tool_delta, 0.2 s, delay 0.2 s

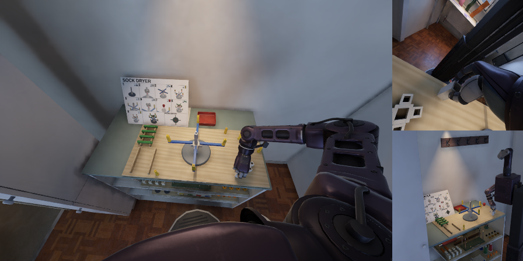R 211 615 216, 0 100 0, -26 0 -97, 19, tips 13 23 104, 20 55 105, 6 54 105, -8 34 50, -18 33 45. Base. Camera 709, 0 80 60, 100 0 0

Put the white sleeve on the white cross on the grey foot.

R438480431500500541485t502518494i499491497m499490496r500500498l500501498 B500500500
